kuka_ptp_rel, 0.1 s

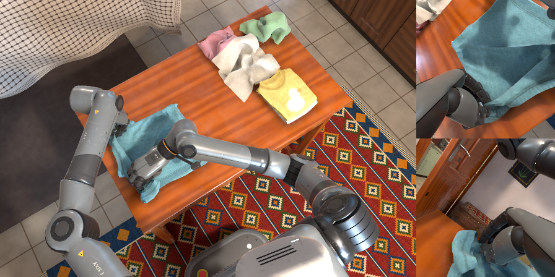R joints 30 19 -39 103 78 -60 -43, 469 135 796, -3 45 -89, -6 89 45, 0, tips 17 46 121, 25 58 124, 6 57 124, -13 53 121. L joints 73 35 -67 63 87 -79 -50, 667 145 798, 1 46 -89, -2 89 46, 0, tips 15 -45 120, 24 -56 124, 6 -57 124, -13 -53 120. Torso joints 542. Base. Camera 143 74 1834, 32 -17 -93, -50 -87 -1

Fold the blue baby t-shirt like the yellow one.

R: PTP_REL {A1 0.08, A2 0.06, A3 -0.21, A4 0.10, A5 -0.56, A6 -0.05, A7 0.62}
L: PTP_REL {A1 -0.40, A2 0.30, A3 0.36, A4 0.30, A5 0.29, A6 0.43, A7 -0.24}
